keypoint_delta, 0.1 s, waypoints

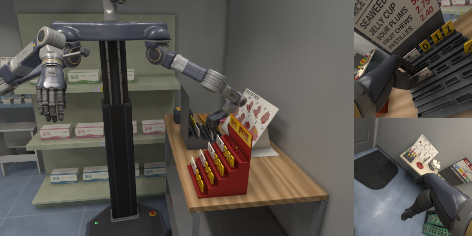R -363 285 818, 0 100 0, 25 0 -97, 96, tips 15 -12 123, 21 106 124, 4 106 125, -13 107 122, -28 104 102. L 195 617 1435, -16 99 -3, 98 16 14, 1, tips 15 -38 124, 24 -54 125, 7 -54 125, -10 -41 61, -21 -40 55. Base. Camera 700, 0 35 94, 100 -1 0

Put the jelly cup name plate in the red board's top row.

R499500500501500500501500500 L500480489496499501505501503t501490497i499506498m500505498r500500497l500500498 B500500499
